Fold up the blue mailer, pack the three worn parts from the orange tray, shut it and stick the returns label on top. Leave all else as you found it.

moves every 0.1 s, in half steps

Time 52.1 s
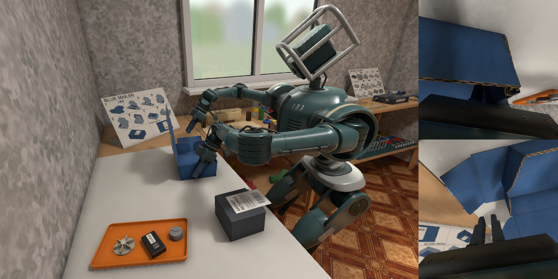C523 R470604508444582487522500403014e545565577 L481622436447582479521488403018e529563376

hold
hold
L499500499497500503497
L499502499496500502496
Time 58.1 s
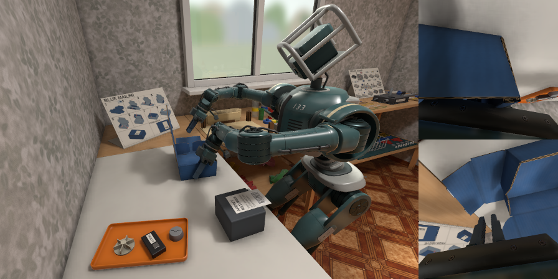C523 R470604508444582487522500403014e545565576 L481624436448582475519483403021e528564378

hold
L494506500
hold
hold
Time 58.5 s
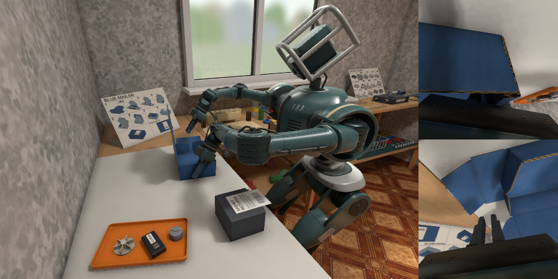C523 R470604508444582487522500403014e545565576 L481623436448582476519484403021e528564378

R490516539495500485540 L501510501498498506497
R480532573490500472540 L503510500496496510500
R479548578487500472540 L503514500495496509497
R485560551486498480535 L501516499
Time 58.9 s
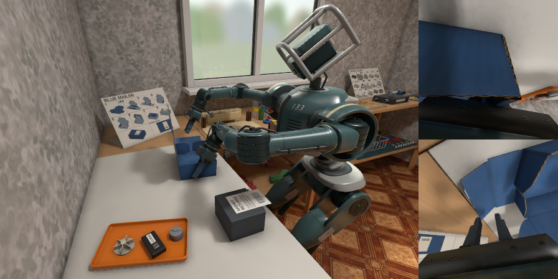C523 R467609519457588482522491403034e548566578 L481623436446580475521484404019e528564379

R492566525488500487500 L501518499
R496564507490500494500 L501518499496498504496
R500542500 L501518499496498504509
L501518499495498503490
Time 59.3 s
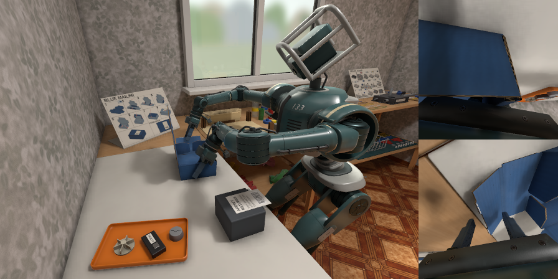C523 R466621522463589475522483404060e549569579 L481623436446580475521485404018e528564378

hold
hold
hold
L502518494487498502503
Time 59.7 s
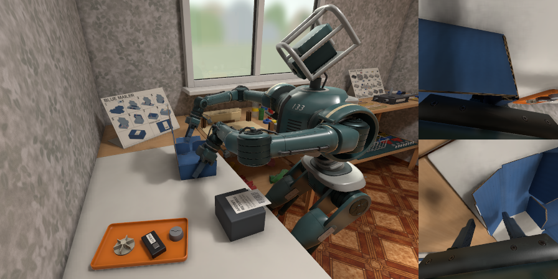C523 R467621522462589476522483404060e549569579 L481623436446581478521488403015e528565377

hold
L501518496
L499502501503500500500
hold
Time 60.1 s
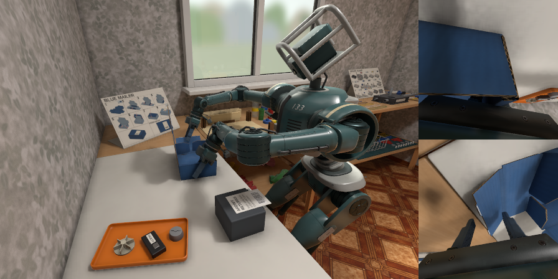C523 R467621522462589476522483404060e549569579 L481623436446581477521486403018e528565377

hold
L499502499
hold
R500500497500500500460
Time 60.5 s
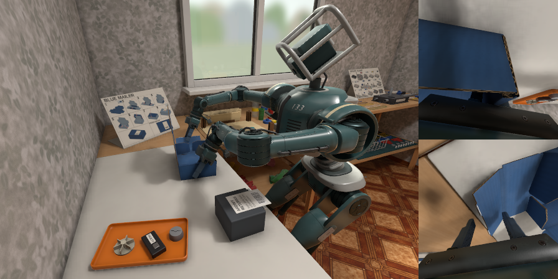C523 R466621522462589476522483404060e549569579 L481623436446582478521488403018e528565377

R502498491499500499460 L499506499
R503496484497500500460 L499510499
R504494480497500500460
R506490476497500500460 L500512500
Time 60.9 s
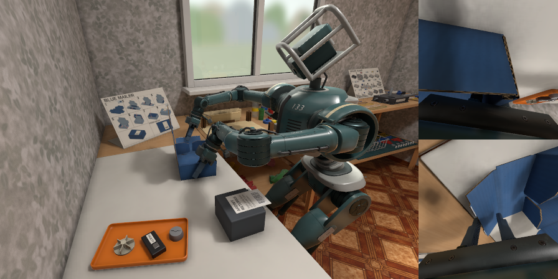C523 R467620520462589474522482404032e548569579 L481623436446581478521487403018e528565377

R505484473
R504482474497500497500
R503480479
R501484487497500500500 L499510499
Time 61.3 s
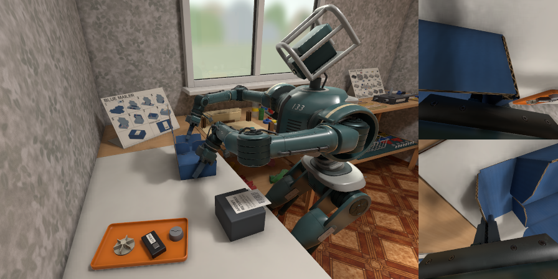C523 R468617514463589473521479405003e547569578 L481623436447582478521488403018e528565377

hold
R498494496
R500484494503500503500
R502470489507500504500
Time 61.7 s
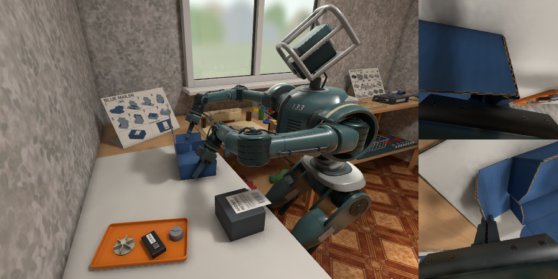C523 R468615514463589473521479404002e546568577 L481623436447582478521487403018e528565377

R504460480513500503500
R507454468520500504500
R510454455526498507500
R514460445529498507500
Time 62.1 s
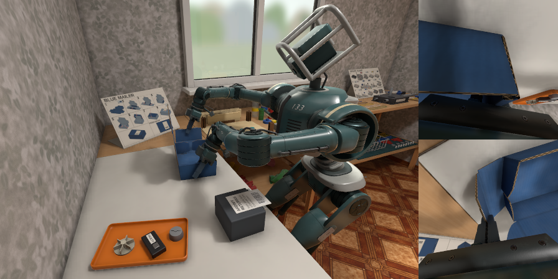C523 R469605508460591487521496402002e540565573 L481623436447582478521488403018e528565377

R515468438532498507500e440468444
R514476435534498506500
R514484435534498506500
R513494442530498505500
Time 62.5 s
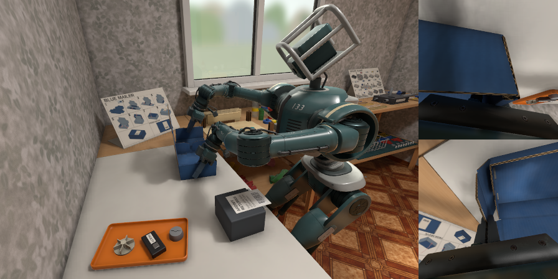C523 R472599496454588510521521404002e527559560 L481623436447582478521487403018e528565377

R510500455526498504500
R507502471517500502500
hold
R502502494
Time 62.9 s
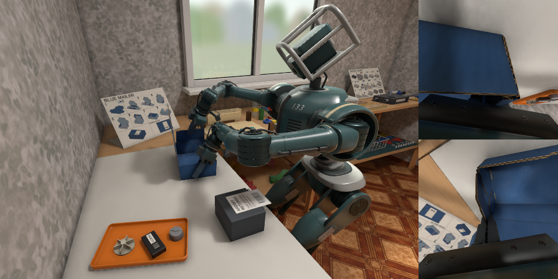C523 R473598490451584522519535409002e521557550 L481623436447582478521487403018e528565377

R501502496497498497500 L499510499
hold
hold
R480500498486498498540
R460494502473498497540
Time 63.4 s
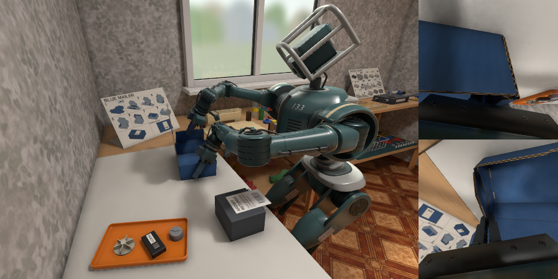C523 R471598490451586517520530407010e521557551 L481623436447582478521488403018e528565377

R461480527464498498540
R476468551460498500535
R482466575459498501500
R479470591459498501500
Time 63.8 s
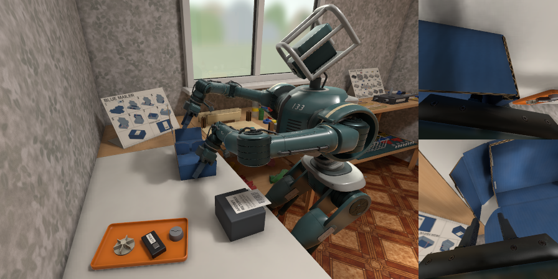C523 R466593499452588496522507403042e531560565 L481623436447582478521487403018e528565377

R475486601460500502500e587514577
R475504604460502502500
R478522598460502502500
R480538586462502501500
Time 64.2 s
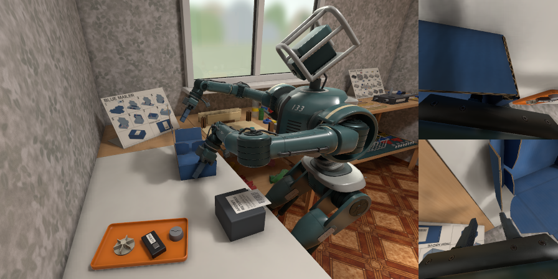C523 R462593519451582471521479405050e548564579 L481623436447582478521487403018e528565377

R485556562462504501500
R491564535462504501500
R500560494462504498500
R507546456463502494500
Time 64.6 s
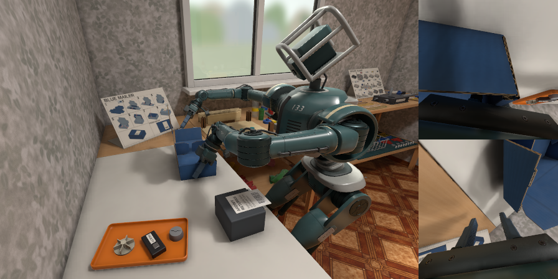C523 R460605526451571450519452414050e557569583 L481623436447582478521487403018e528565377

R515526425466500494500
R520512408467498492500
R521512401470498492500
R519518402474500493500e478510489
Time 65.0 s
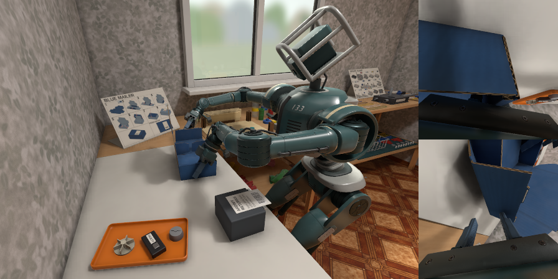C523 R464609509454560434516432428050e555572582 L481623436447582478521487403018e528565377

R518514420484500497500e478502489
R513502442500498500500e480496490
R511498454517498502500
R512500457530498505500
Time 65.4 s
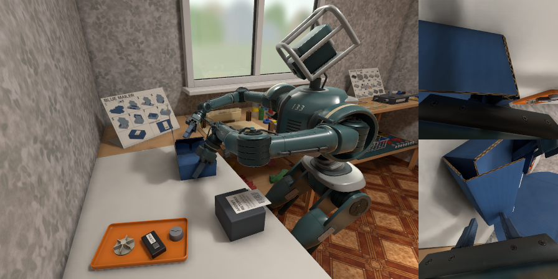C523 R467610495455559433516431429050e550571580 L481623436447582478521487403018e528565377

R509506463536498508500
R507512471539500508500
R504518477539500508500
R505522483539500508500
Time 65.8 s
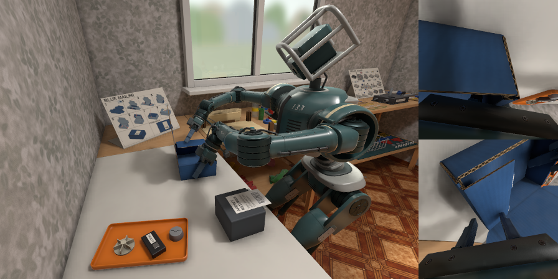C523 R469612489450573453520456412050e543569575 L481623436447582478521487403018e528565377

R502528489537500506500
R501530493537500506500
R500532494539500508500
R500532494539500508500
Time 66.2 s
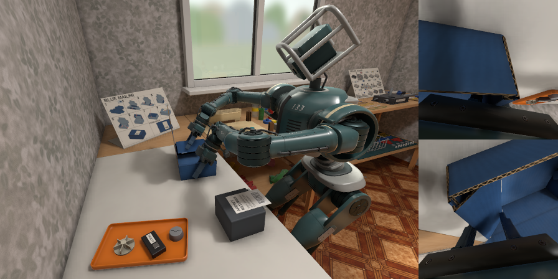C523 R469618487446580473522483404050e535569569 L481623436447582478521487403018e528565377

R498532496534500506500
R499528499529500507500
R499518499517500505500
hold
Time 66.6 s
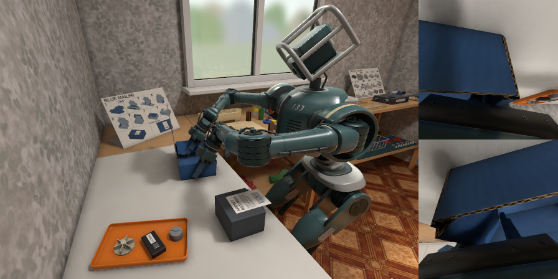C523 R469622487442580487522500402050e530570564 L481623436447582478521487403018e528565377

hold
hold
R504506514506500500497e503494503
R509508526511500502500e506490505
R505506528516500503500
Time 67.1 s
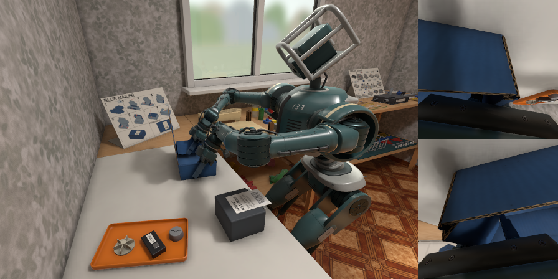C523 R470622488442581489522503403047e530569564 L481623436447582478521487403018e528565377

R499502523516502503497
R494500519514502502500
R494500516509502502497
R495502512506502502500
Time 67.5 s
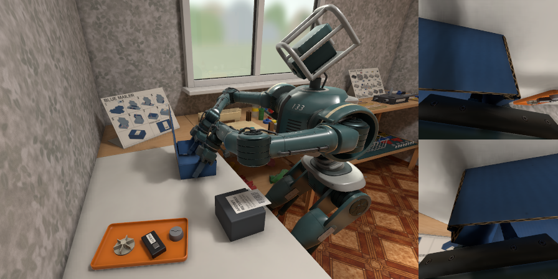C523 R471623491441581497522512403043e529568563 L481623437447582479521488403019e528565377

R494502510503502503497
hold
R494502510501502501497
hold
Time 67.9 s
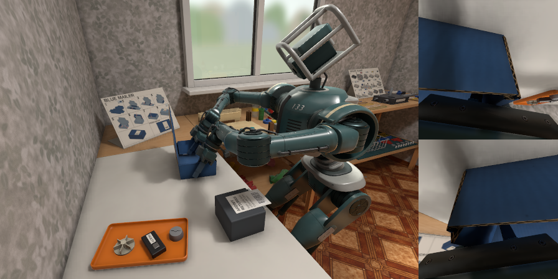C523 R471623491441581497523513404040e529568563 L481623437447582479521488403019e528565378

R494500510501502501497
hold
R494500510500502503497
hold
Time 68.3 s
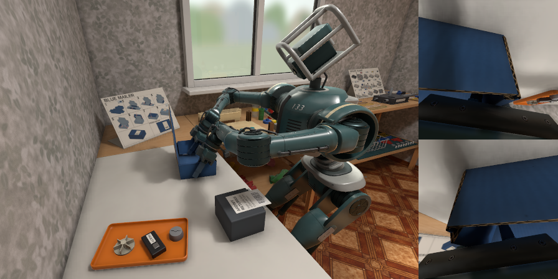C523 R471623491441581497523513404036e529568563 L481623437447582479521488403019e528565378

R494500510500502503497
hold
hold
R492498509503502503490
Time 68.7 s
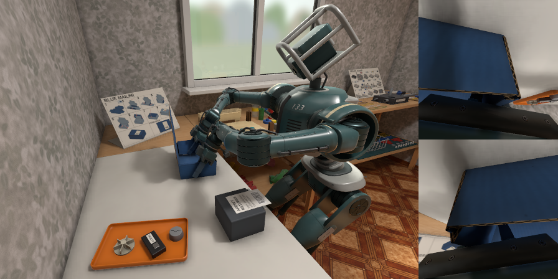C523 R471623491441581497522513403035e529568563 L481623437447582479521488403019e528565378

R492496509503502503490
R495496506503500505490
R496498507503500505490
R497502503504500504490
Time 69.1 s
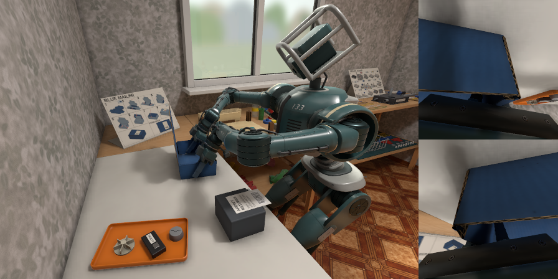C523 R470623493441581498522513403023e529568563 L481623437447582479521488403019e528565377

R497504503504500504490
hold
hold
hold
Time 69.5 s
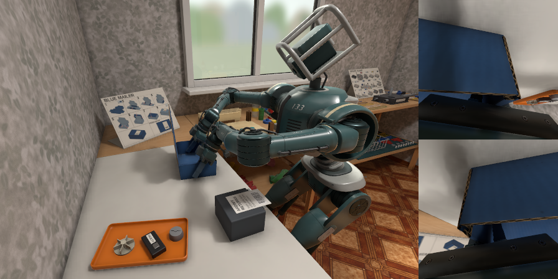C523 R470623493441581498522513403016e530568564 L481623437447582478521488403018e528565377

R500502497506500502495
hold
hold
hold
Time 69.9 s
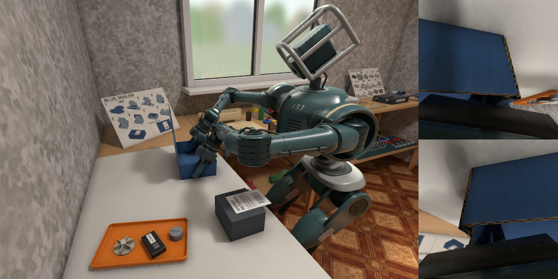C523 R470623493441580498522514403015e530568564 L481623437447582478521488403018e528565377

hold
hold
hold
hold
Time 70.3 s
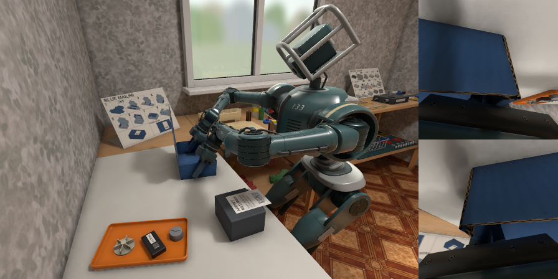C523 R470623493440580499522514403015e530568564 L481623437447582478521488403018e528565377

hold
hold
hold
R500502500503500503496 L498512496
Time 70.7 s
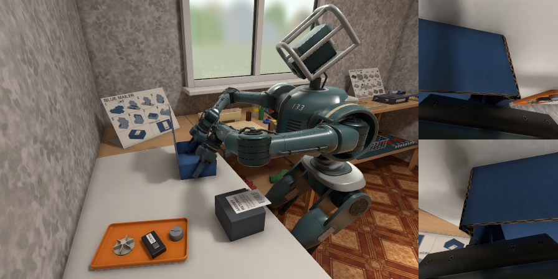C523 R470623493440580499522514403014e530568564 L481623437447582478521488403018e528565377

R499500504501500501508 L498514496
R499502507 L498516496
R498506509504502501500
R496512507
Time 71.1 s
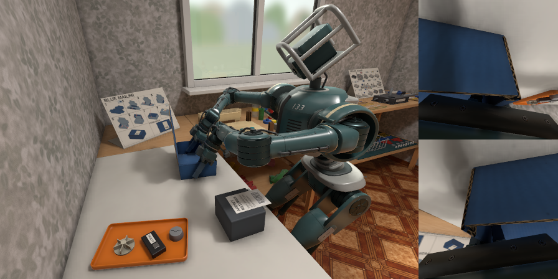C523 R470623494440580498522514404014e530569564 L481623437447582479521488403018e528565377

R496516507
R496524507
R496530507
R496536507
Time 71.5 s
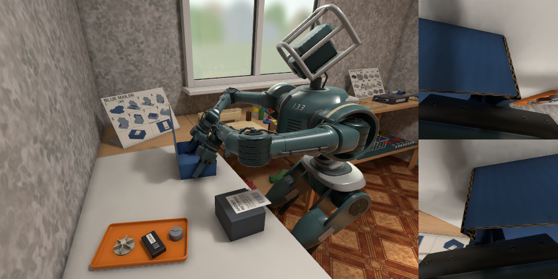C523 R470623494440580497522514403015e530569564 L481623437447582479521488403018e528565377

R496542507
R496546507
R496546507
R496544507504498501508
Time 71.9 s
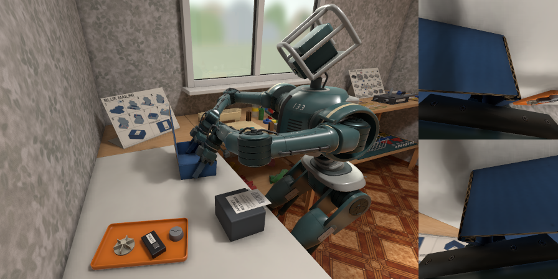C523 R470625494440580498521514403015e530570564 L481623437447582479521488403018e528565377

hold
hold
R495540506503500503500
hold
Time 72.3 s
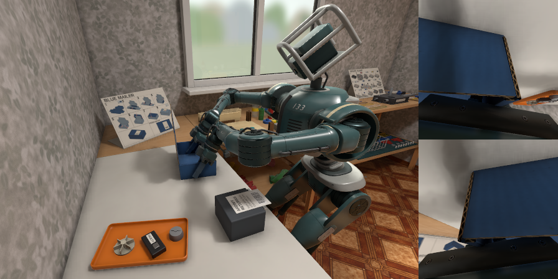C523 R470625494441581499522514403016e530570564 L481623437447582479521488403018e528565377

hold
R495540506504500504510
R496542504506500502506
R496542502
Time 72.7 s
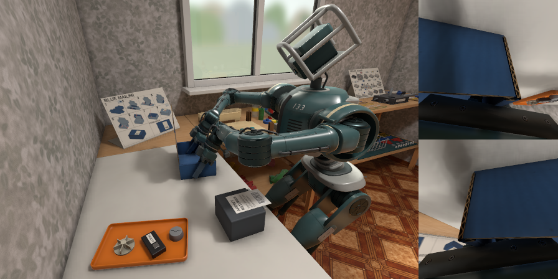C523 R470625494442581500522516404021e530570563 L481623437447582479521488403019e528565377

R494540500503500505500
R496530499
R496520499
R494508498498500506500
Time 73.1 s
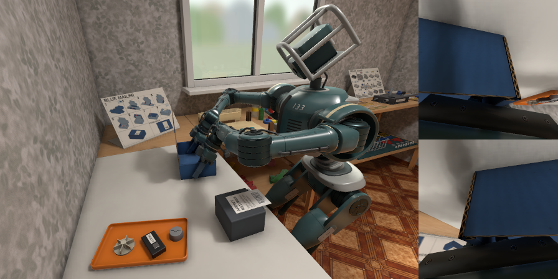C523 R470625494442582500522516404021e529569563 L481623437447582478521488403018e528565377

R494498498
R494496498
hold
hold
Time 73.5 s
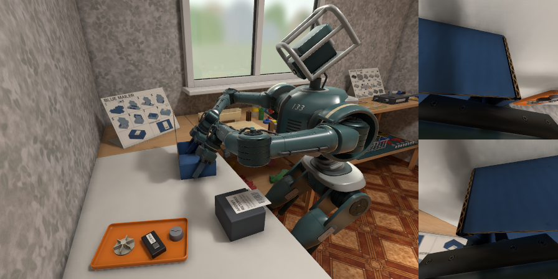C523 R470624494440580500522516404021e530569563 L481623437447582478521488403018e528565377

hold
R499504499499502501515 L497518495493500505503
R500502500497502500500 L498522493489498506500
R500496497489500498500 L498530493489498506500
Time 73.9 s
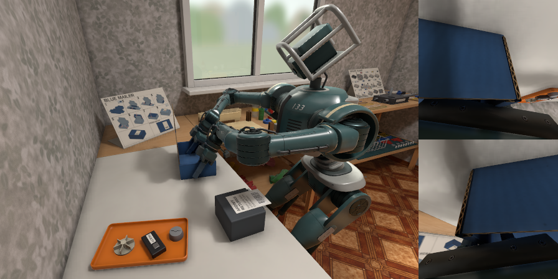C523 R470624494440580499521515403036e530570564 L481623436446581476521485403022e528565378

R498484496480500496500 L500538494
R499450499484500497500e517478520 L500542494493500505500
R496418502493498499500e511462512 L500544494e496518510
R495410509499490499500 L500544494493498505500
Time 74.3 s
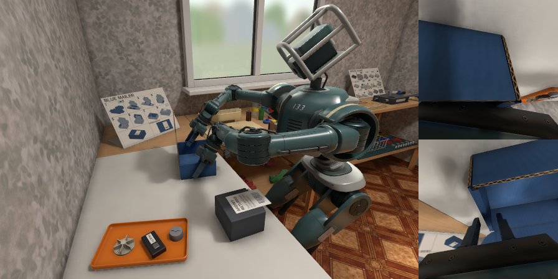C523 R470611493442581491523505403036e533565567 L481623436446581476520484403022e528565379

R495426517501482496500
R495458527502472494500 L500532494
R493486532504468493500 L500520494495498506500
R494500537504466493500 L498510493496498507500
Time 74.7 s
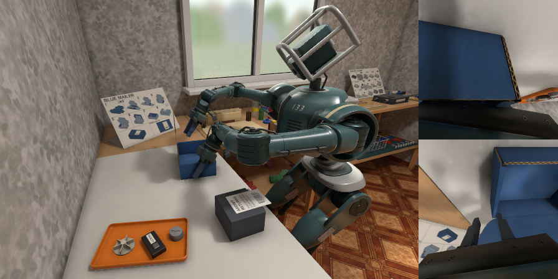C523 R470604498447583482539505408036e538562572 L481623436447581476520484403022e528565379

R495498536505464494500 L497500495
R498498536505464494500 L497500495
R498500536504464493500
R498502536504464493500
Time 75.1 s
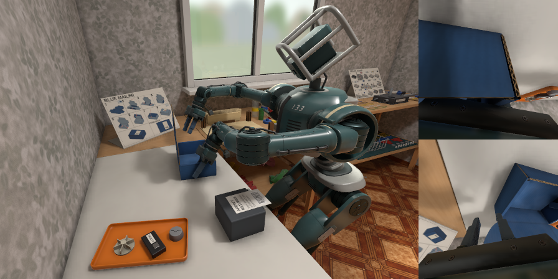C523 R469603506458587472562505422036e544563576 L481623436446580475521484404022e528565379

R498502536504464493500 L499504499
R498500536505466494500
R499500537505466494500
R501500538504464493500e499496499
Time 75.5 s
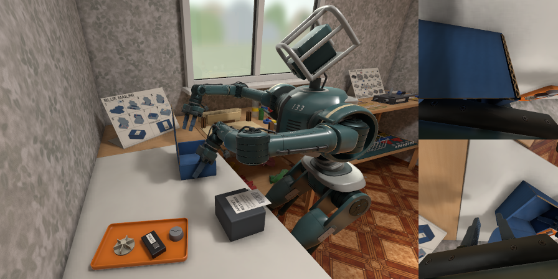C523 R469603514473590465582502443036e545563577 L481623436445580474521483404022e528565379

R499500534502466494500e499494499
R500500521503478497500
hold
hold
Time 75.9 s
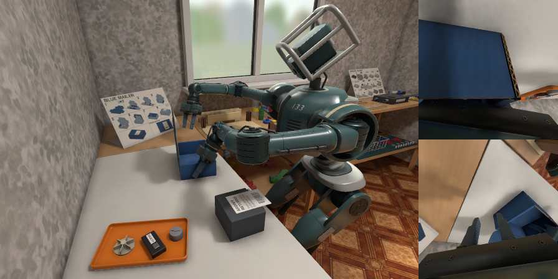C523 R470603518481591462589500454036e545563576 L481623436445579474521483404021e528564379

R499500499
hold
hold
R499500501
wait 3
L500498500512500505539
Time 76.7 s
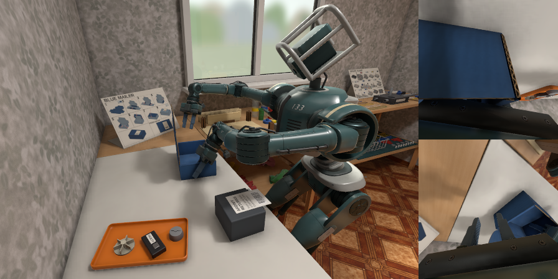C523 R469603518480591463589500454036e545563576 L481623436445579474521483404021e528564379

L499482501520498507500
L497438500516498506500
L497394497507500504500e510444480
L502384480504500498500e515436474
